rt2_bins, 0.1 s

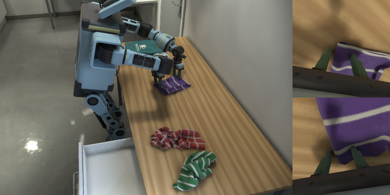R 388 -27 799, 2 -5 -100, 34 -94 5, 50. L 559 36 805, 2 -5 -100, 34 -94 5, 50. Base. Camera -24 -1459 1893, 17 75 -64, 98 -22 0

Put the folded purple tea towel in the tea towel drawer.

0 128 128 127 128 128 128 140 128 128 127 128 128 128 140 128 128 128
